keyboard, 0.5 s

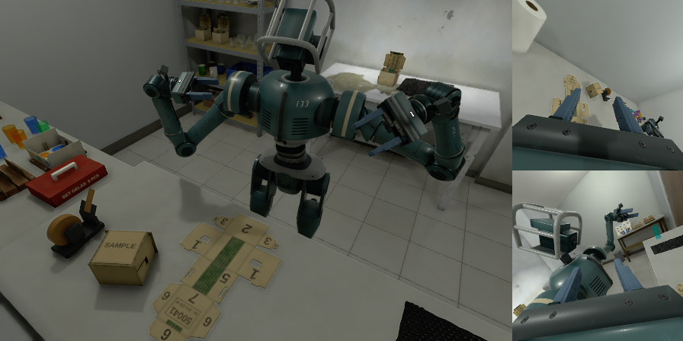R -142 369 906, 97 -6 -23, -20 30 -93, 59. L 248 339 552, -88 29 -38, -47 -61 63, 60. Base. Camera 782, 0 62 79, 100 0 0

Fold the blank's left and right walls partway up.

R> a4 r24 s10 i15 q1 l14 L> a25 f36 s13 i13 e2 j1
